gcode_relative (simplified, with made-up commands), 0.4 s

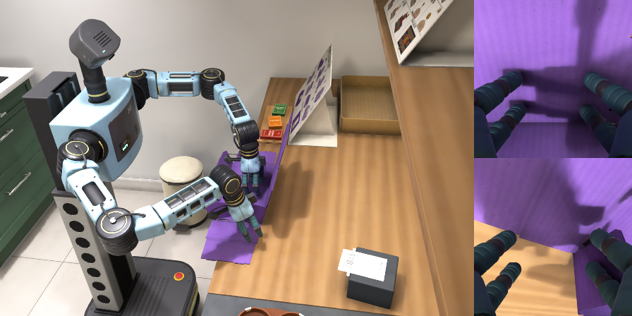R 543 -179 906, 22 22 -95, -47 88 10, 69, tips 18 -42 131, 19 43 131, -19 42 131, -19 -42 131. L 523 43 879, 8 0 -100, 3 100 0, 57, tips 19 36 131, 19 -36 131, -19 -36 131, -19 36 131. Base. Camera 736 -1126 1838, -18 80 -58, 98 18 -6

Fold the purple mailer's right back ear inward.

T1 G91 G1 X-6.1 Y28.4 Z-3.4 A-1.3 B4.3 C-15.2 S68.4
T2 G91 G1 X0.0 Y0.0 Z0.0 A0.0 B0.0 C0.0 S68.7
